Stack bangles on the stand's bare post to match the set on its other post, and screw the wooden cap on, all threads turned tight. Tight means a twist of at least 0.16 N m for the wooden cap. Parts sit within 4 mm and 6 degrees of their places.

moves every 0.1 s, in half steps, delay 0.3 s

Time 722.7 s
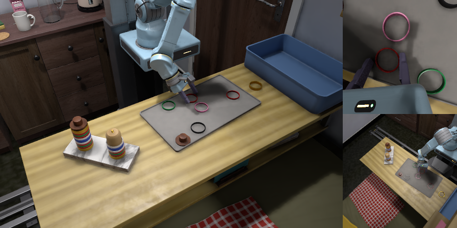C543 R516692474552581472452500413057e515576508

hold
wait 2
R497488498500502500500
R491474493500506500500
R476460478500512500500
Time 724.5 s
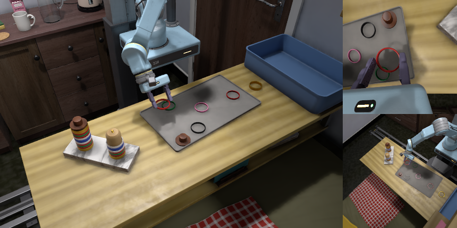C543 R482671439531581450415501448055e499569507

R429468428500530500500e493528474
R428470430500530500500
R429470428500528500500
R437470434500524500500
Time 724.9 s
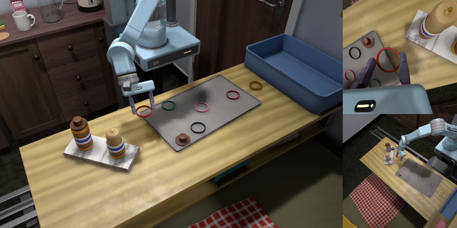C543 R468664425519581444405500468055e497571503

R445476444500520500500
R461494459499514502500
R476508473499508502500
R490516487
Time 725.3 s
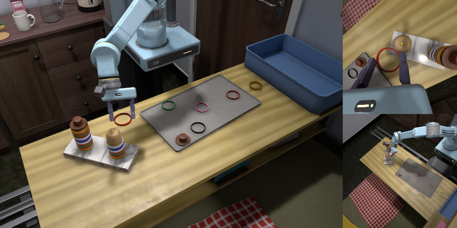C543 R453658410507581442401500488055e494579497

R495516496
R500512500498500499500
hold
R500502500
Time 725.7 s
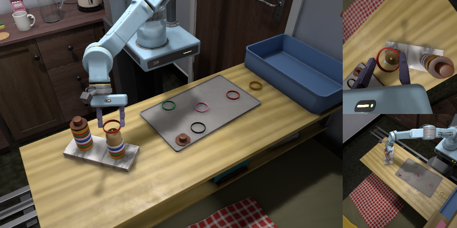C543 R447658403503581441400500495055e491585492

hold
hold
hold
R500508500
R500516500
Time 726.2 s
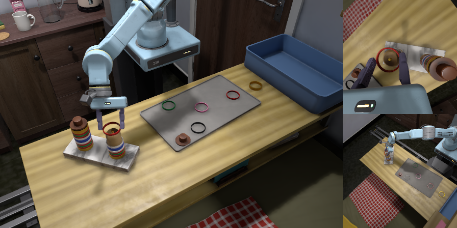C543 R447660403503580441400500495055e491585492

R500522500
R500524500
R497528500
R497530500
R500532500
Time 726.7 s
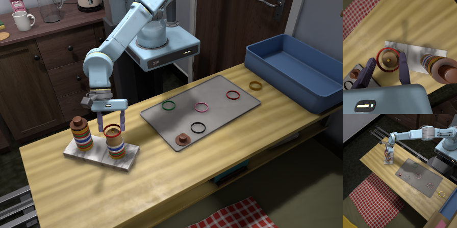C543 R447663403503580441400500495055e491586491

R501530498
R500520500
R500508500
hold
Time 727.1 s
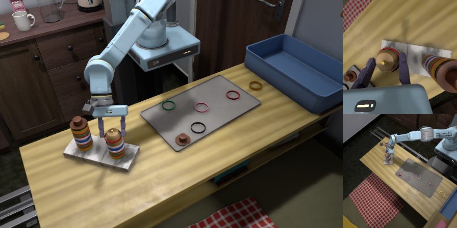C543 R447669403503580441400500495055e490589489

hold
hold
R500500500500500500510
R500500500500500500508
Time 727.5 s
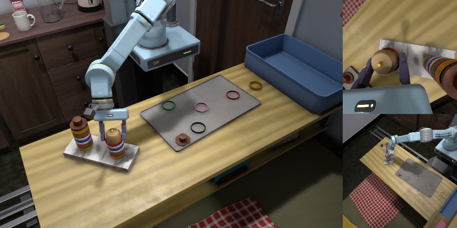C543 R447672403503580441400500495055e490591488

hold
hold
hold
hold
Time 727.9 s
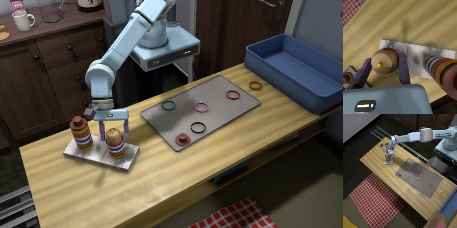C543 R447672403503580441400500495063e490591488

R497494508
R495486516500498500500
R495472535500494500500
R500466551500488500500
R512466566500484500500e500442536
R521480573500480500500e503446538
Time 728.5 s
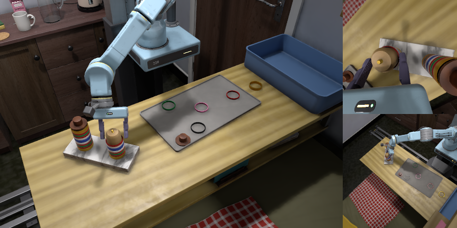C543 R446670406504580441400500494063e489587491

R537498578502478501500
R548512581500476500500
R555520582501474498500
R555524582501474498500
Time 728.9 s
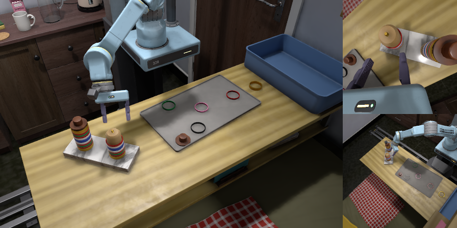C543 R448664418510580441401500483063e489577497

R556524583500474500500
R558522582500474500500
R558522582502474501500
R556524581502474501500
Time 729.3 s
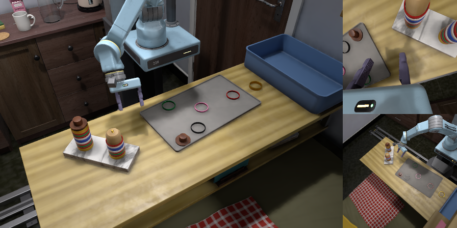C543 R459668436521580444406500465063e490569504

R556522583501476498500
R553522581501480498500
R550522568500482500500
R543524552500486500500
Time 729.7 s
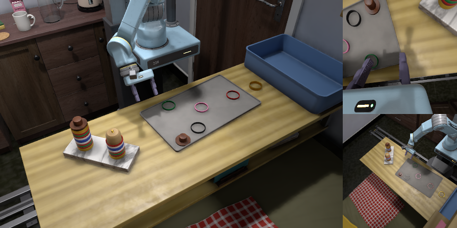C543 R471672454531580449415499447063e492564509

R534530527501492498500
R526532506501496498500
R515526494
R508516493
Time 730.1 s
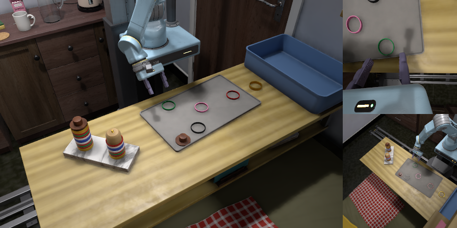C543 R482677469538580454423499436063e495563511

R504508495
hold
hold
R500500500
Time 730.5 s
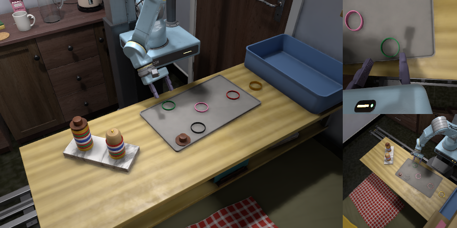C543 R486683469539580455424500435063e498568507

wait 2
R505510494
R510522487
R515530484
R517532482
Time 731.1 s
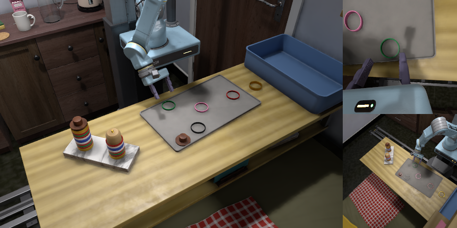C543 R486683469539580455424500435063e498569506

R515530484
R513524487
R506514492
R502506497
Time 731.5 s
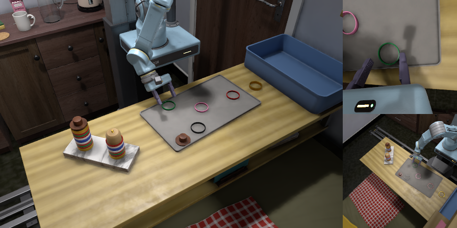C543 R489689466539580455424500435063e501574503

hold
R500500500500500500489
hold
hold
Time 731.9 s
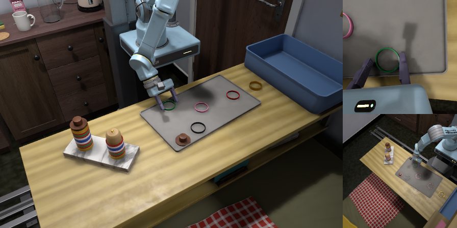C543 R491692464539580455424500435063e503578500

hold
R500500500500500500495
hold
hold
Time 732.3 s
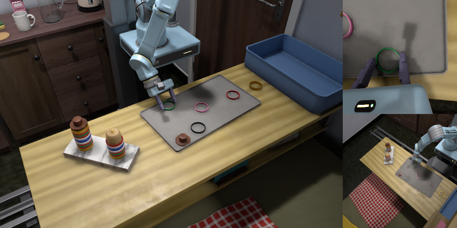C543 R491692464539580455424500435055e503578500

R498488496500502500500
R492472491500504500500
R479456475500510500500
R468448457500514500500
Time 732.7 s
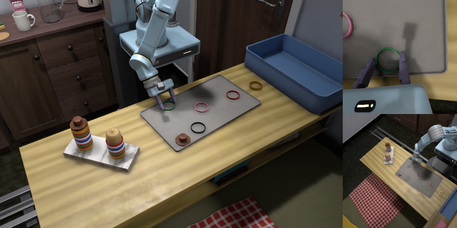C543 R491692464539580455424500435055e503577501

R456448437500518500500
R443454424499522502500
R440458419500522500500
R438458417500524500500
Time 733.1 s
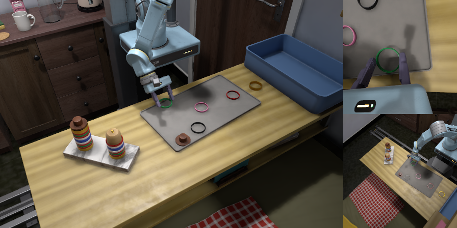C543 R487684458536580452420500440055e500571505

R441458420500524500500
R443460421500524500500
R441460420500526500500e494516482
R440458419499526502500
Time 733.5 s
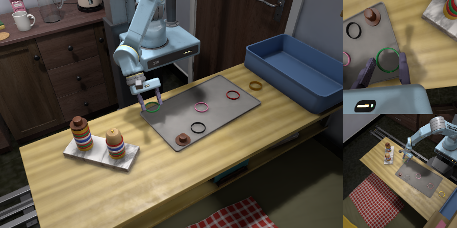C543 R474674441527580447411500455055e494569505

R444458419499524502500
R443460421500522500500
R447462425500518500500
R454468435498516499500
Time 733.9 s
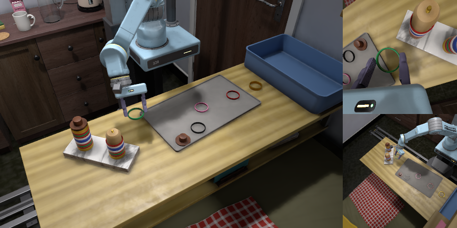C543 R461665423516581443404500472055e492572501

R466484450498512499500
R478504470500506500500
R490514484
R497516495
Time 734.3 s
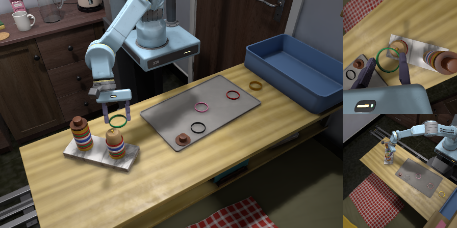C543 R450657407508581441401500486055e489579495

R500512500
hold
hold
R500502500
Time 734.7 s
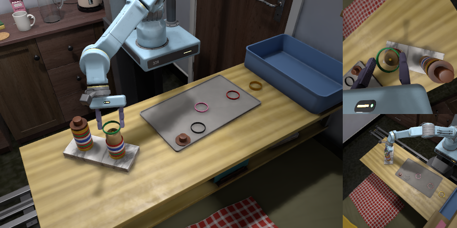C543 R447659402506581441401500489055e487583492

hold
R500500500
R500500500
R500508500
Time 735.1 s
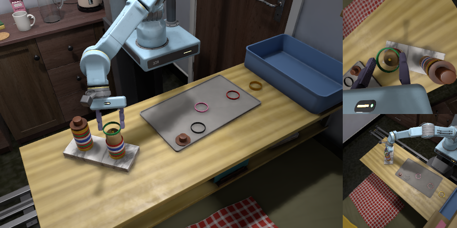C543 R447660403507581441401500489055e487584492

R499520502
R499526502
R500526500
R501530498
